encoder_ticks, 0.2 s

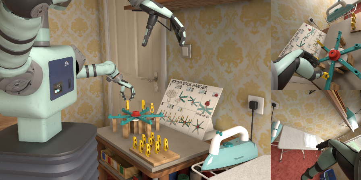R joints 121 69 -78 107 -119 102 -147, 452 -146 538, 0 0 -100, 100 0 0, 81, tips 13 -10 103, 18 89 104, 3 90 105. L joints -51 49 52 109 102 -68 -1, 165 617 195, 0 0 -100, -98 -18 0, 18, tips 13 -24 104, 19 -54 105, 3 -56 105. Torso joints 335. Base. Camera 534 -905 567, -20 96 -20, 98 20 -3
3424,2832,1158,3263,697,3211,381,81,13,-10,103,18,89,104,3,90,105,1466,2603,2639,3290,3205,1269,2040,18,13,-24,104,19,-54,105,3,-56,105,335,0,0,2048

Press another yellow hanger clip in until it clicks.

3424,2832,1158,3262,697,3211,381,81,13,-10,103,18,89,104,3,90,105,1473,2631,2676,3349,3247,1203,2090,22,13,-22,105,18,-56,105,3,-57,105,335,0,0,2048
